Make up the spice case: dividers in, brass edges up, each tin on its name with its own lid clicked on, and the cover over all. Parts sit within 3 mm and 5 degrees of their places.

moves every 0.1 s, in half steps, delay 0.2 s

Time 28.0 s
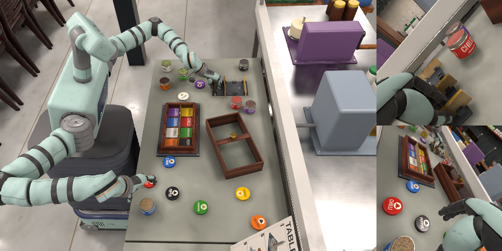C550 R447732370500600500573500568080t513490603i520589604m506590605e359683350 L520764526512599500401512504002t513468605i520455606m505454606e447711586

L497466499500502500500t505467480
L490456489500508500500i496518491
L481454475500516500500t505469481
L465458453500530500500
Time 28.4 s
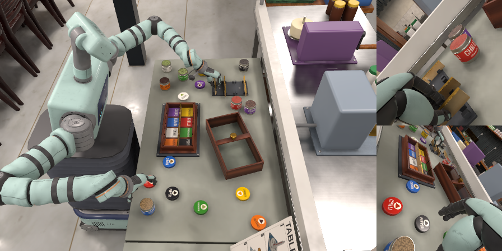C550 R448732370500600500573500568080t513490603i520589604m506590605e359683350 L519758525512599499401512507000t513466604i518454605m504455605e447708587

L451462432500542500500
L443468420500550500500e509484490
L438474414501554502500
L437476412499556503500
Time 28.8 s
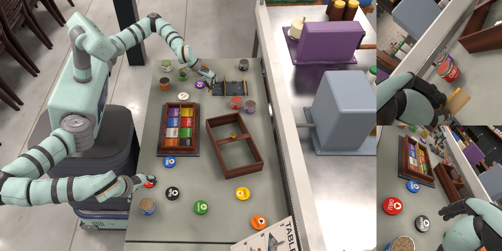C550 R447732370500600500573500568080t513490603i520589604m506590605e359683350 L510750511511599497407512535000t513466604i521455605m504455605e447705586

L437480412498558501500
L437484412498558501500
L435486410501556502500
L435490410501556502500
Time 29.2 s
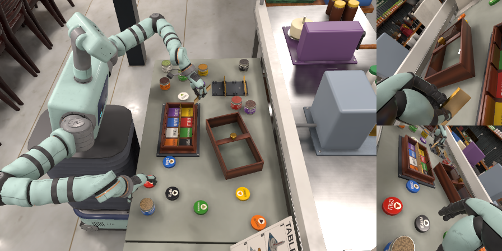C550 R448732370500600500573500568080t513490603i520589604m506590605e359683350 L497746491508599493430511570000t513466604i521455605m504455605e452704581

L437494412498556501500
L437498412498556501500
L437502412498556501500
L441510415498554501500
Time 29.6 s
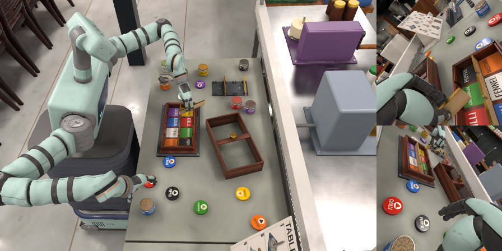C550 R448732370500600500573500568080t513490603i520589604m506590605e359683350 L483745471504599491465510593000t513466604i521455605m504455605e461707570

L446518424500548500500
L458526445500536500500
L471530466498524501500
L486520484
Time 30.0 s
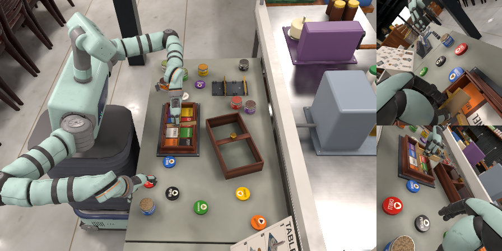C550 R448732370500600500573500568080t513490603i520589604m506590605e359683350 L472750455501600490499510600000t513466604i521455605m504455605e467712555

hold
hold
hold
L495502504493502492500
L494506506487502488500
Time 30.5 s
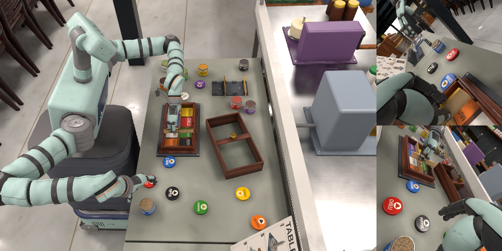C550 R447732370500600500573500568080t513490603i520589604m506590605e359683350 L470753452500599489504511599000t513466604i521455605m504455605e468715553

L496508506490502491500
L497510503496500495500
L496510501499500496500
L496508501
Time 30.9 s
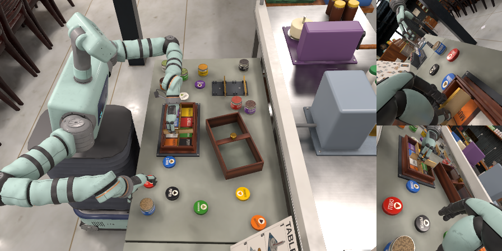C550 R447732370500600500573500568080t513490603i520589604m506590605e359683350 L470755453506598483506516598000t513466604i521455605m504455605e466719556

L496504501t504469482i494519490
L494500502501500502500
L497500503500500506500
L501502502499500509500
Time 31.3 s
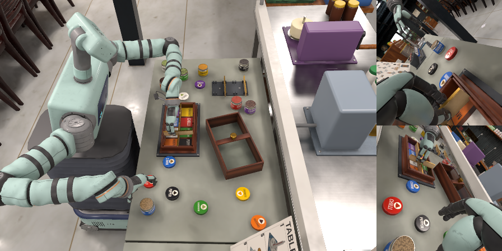C550 R448732370500600500573500568080t513490603i520589604m506590605e359683350 L470757453507598483506517598000t513466604i521455605m504455605e466720556

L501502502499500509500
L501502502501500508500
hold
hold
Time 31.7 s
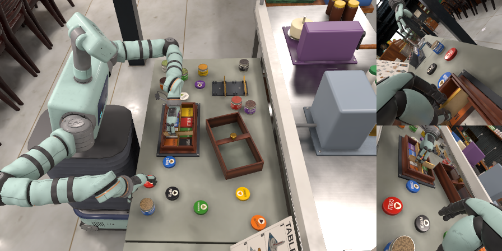C550 R448732370500600500573500568080t513490603i520589604m506590605e359683350 L470758453501599483505517598000t513466604i521455605m504455605e466721556

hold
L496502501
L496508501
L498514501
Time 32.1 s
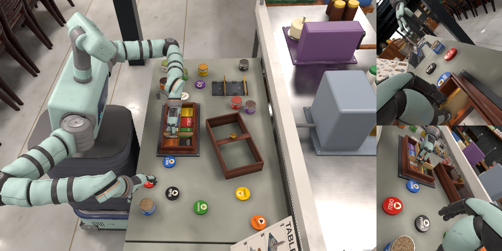C550 R447732370500600500573500568080t513490603i520589604m506590605e359683350 L470758453500599483505517598000t513466604i521455605m504455605e466722556

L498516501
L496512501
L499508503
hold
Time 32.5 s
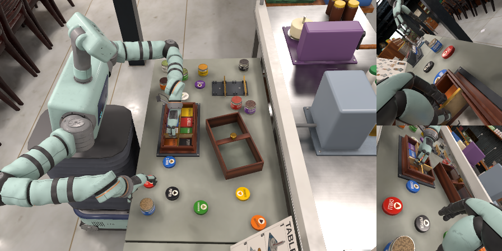C550 R448732370500600500573500568080t513490603i520589604m506590605e359683350 L470762453500599483505517598000t513466604i521455605m504455605e465724555

hold
hold
L498498501t503476488i495515493m500512493
Lt501491497i498505498m500504498
Lt500501500i499499500m500499500
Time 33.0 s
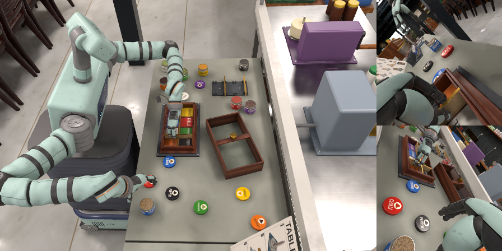C550 R447732370500600500573500568080t513490603i520589604m506590605e359683350 L470762453500599483505517598000t513466604i522455605m504455605e465724555

Li499498500
Lt500501500i500498500m500498500
L499494503t500501500i500498500m500498500
L499472503t500505500i500494500m500494500
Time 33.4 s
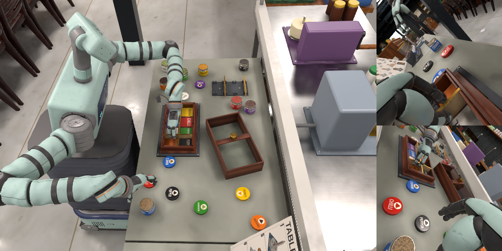C550 R447732370500600500573500568080t513490603i520589604m506590605e359683350 L470762453500599483505517598004t513469604i521453605m504453605e465724555

L500450506500498500500t500512500i499489500m501489500
L511450519500490500500t500511500
L527458535500478500500t500507500
L545468556500466500500
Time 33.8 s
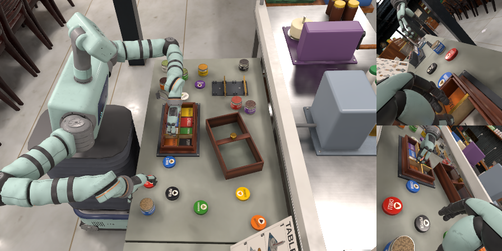C550 R448732370500600500573500568080t513490603i520589604m506590605e359683350 L471755454500599483502517599022t513478604i521444606m505444605e466719557

L562476574502454499500
L569480584503448501500
L573484587503446501500
L575488588502446499500
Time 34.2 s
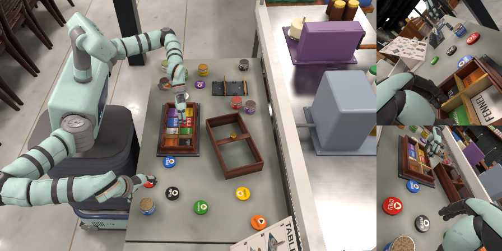C550 R448732370500600500573500568080t513490603i520589604m506590605e359683350 L484749469505599485470516594027t513480604i520441606m505441605e460712570

L575490588502444499500
L575494588503444501500
L575496588503444501500
L575498588503444501500
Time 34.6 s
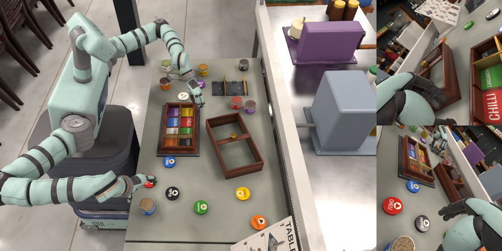C550 R447732370500600500573500568080t513490603i520589604m506590605e359683350 L501747489509599489434514574027t513480604i520441606m505441605e454708580

L575502586503446501500
L575504586502446499500
L575508586502444499500
L569516582503448501500
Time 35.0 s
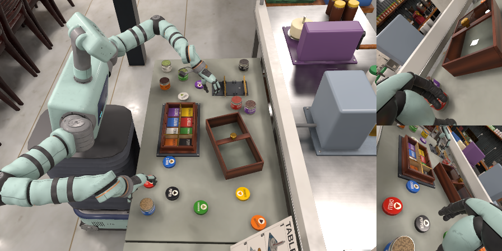C550 R448732370500600500573500568080t513490603i520589604m506590605e359683350 L518748508511599494409513540027t513480604i520441606m505441605e451707583

L561522572503454501500
L543530551502468499500
L523536528502482499500
L508524512
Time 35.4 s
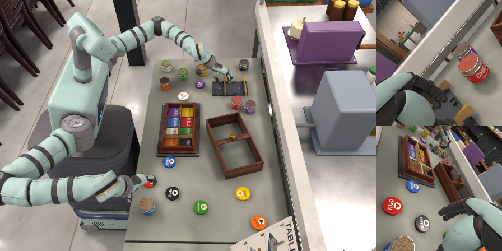C550 R448732370500600500573500568080t513490603i520589604m506590605e359683350 L531753524511599499401511509027t513480604i520441606m505441605e452709581

L501506504499498498500
L498498501499498498500
hold
hold
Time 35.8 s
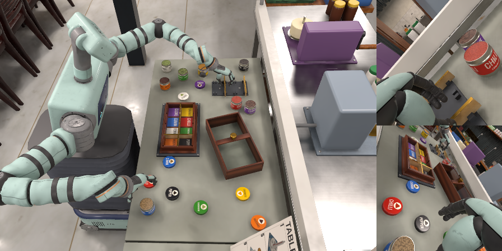C550 R447732370500600500573500568080t513490603i520589604m506590605e359683350 L533757525512599499401512504027t513480604i520441606m505441605e452711581

hold
hold
L497498499
hold
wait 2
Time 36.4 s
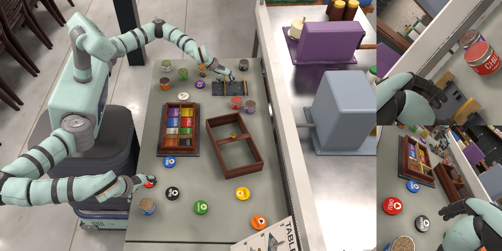C550 R448732370500600500573500568080t513490603i520589604m506590605e359683350 L533757525512599499401512504027t513480604i520441606m505441605e452711581

L498512501t500494500i500506500m500505500
L499526503
L499528503i500506500m500505500
L499524503t500496500i500506500m500505500
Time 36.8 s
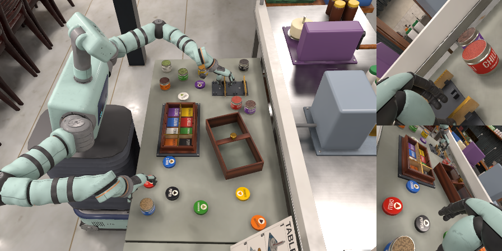C550 R447732370500600500573500568080t513490603i520589604m506590605e359683350 L533760525511599499401511504019t513476604i520445606m505445605e453712581

L498514501t500496500i500506500m500505500
L498502501t500496500i500506500m500505500
Lt500496500i499507500m500505500
Lt500496500i499506500m500505500
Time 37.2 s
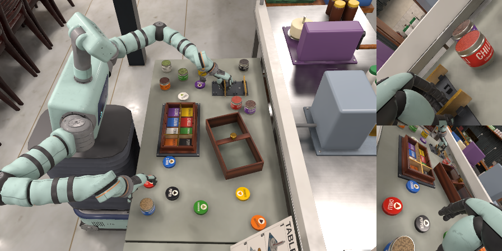C550 R448732370500600500573500568080t513490603i520589604m506590605e359683350 L533764525512599499401512504009t513472604i521452606m505450605e453714580

Lt500496500m500505500
L498498501t499500500m500505500
Lt501487495i498509497m500505497
L498496501t503474487i496515493m499510493
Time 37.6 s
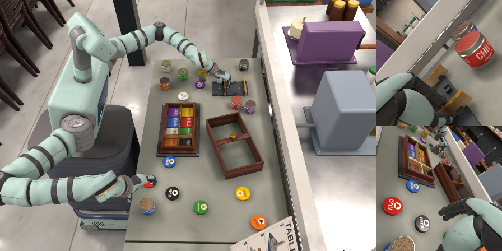C550 R447732370500600500573500568080t513490603i520589604m506590605e359683350 L533764525512599499401512504003t513470605i520456606m505455606e453714580

L498482501t505465480i495519491m499514490e505486496
L496464499
L487456494500506500500i494519490
L476454481500516500500i494520490
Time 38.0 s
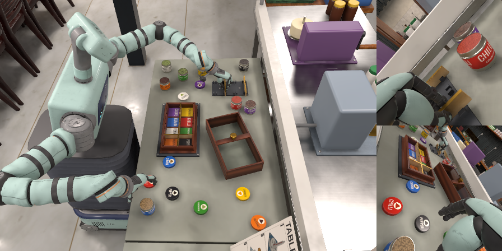C550 R448732370500600500573500568080t513490603i520589604m506590605e359683350 L533760525512599499401512504000t513468604i520457606m504456604e453712581

L458458464500530500500
L439462447501544502500
L428468438501552502500
L424474433500554500500
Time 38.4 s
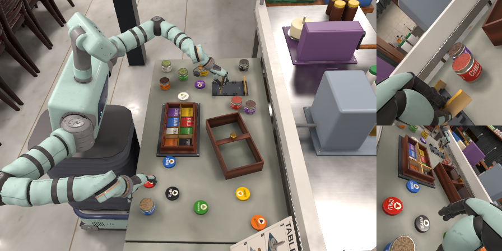C550 R448732370500600500573500568080t513490603i520589604m506590605e359683350 L524752517511599497404511526000t513468604i520457606m505456605e450707583

L423478431499556503500
L423480431499556503500
L423484431499556503500
L423488431499556503500
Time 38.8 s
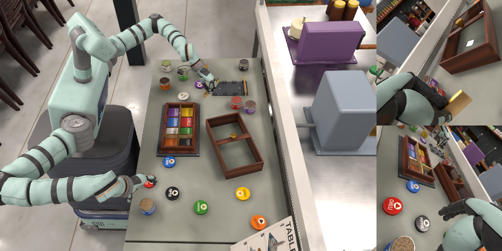C550 R447732370500600500573500568080t513490603i520589604m506590605e359683350 L508747502509599494423511562000t513468604i520457606m505456605e449705584

L423490431500556500500
L423492430500558500500
L423498430499558503500
L423504431499556503500
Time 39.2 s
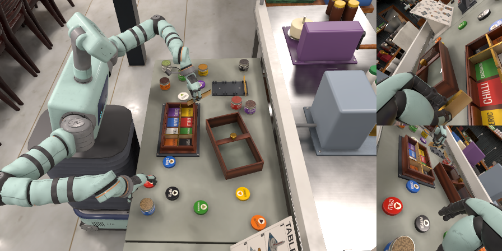C550 R448732370500600500573500568080t513490603i520589604m506590605e359683350 L491745487506599491455510589000t513468604i520457606m505456605e453707580

L426510435501552502500
L433518441500548500500
L448526455498538501500
L467530471498524501500
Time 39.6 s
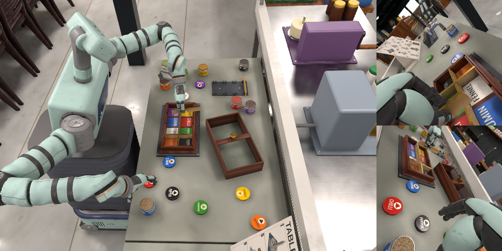C550 R448732370500600500573500568080t513490603i520589604m506590605e359683350 L475748472501600490493510599000t513468604i520457606m505456605e460711571

L483520487
L493506498500504500500
hold
hold
